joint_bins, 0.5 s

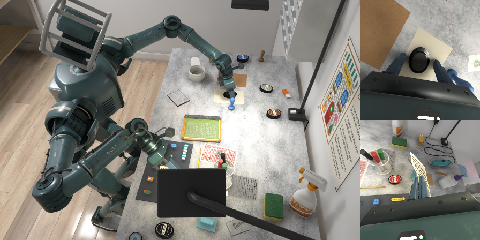R joints 129 69 -112 132 58 -84 -134, 470 -317 224, 73 -27 -63, 8 -88 47, 0. L joints 104 42 -124 74 -85 60 52, 601 340 17, 25 9 -96, 36 -93 0, 72. Torso joints 271. Base. Camera 590 -864 1086, -14 67 -73, 98 19 -2

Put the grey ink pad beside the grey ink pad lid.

128 128 128 128 128 128 128 1 128 128 128 128 128 128 128 47 128 128 128 128
